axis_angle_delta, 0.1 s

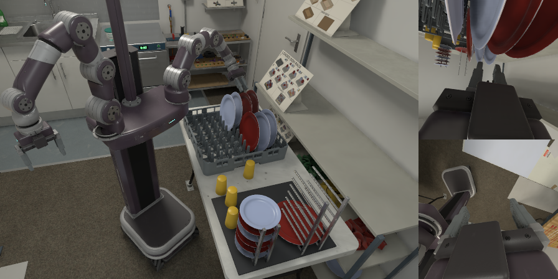R 126 -445 440, 0 -1 -100, 0 -100 1, 94. L 135 630 291, 77 -15 -61, 23 97 5, 26. Base. Camera 955 -538 1083, -52 56 -65, 72 70 3

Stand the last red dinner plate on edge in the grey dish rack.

right position: 0.0 0.0 0.0; rotation: 0.42 -0.91 -0.04 0.1
left position: 5.9 0.1 0.0; rotation: -0.44 -0.72 0.53 3.8; gripper: 2.5
base: 0.0 0.0 0.0
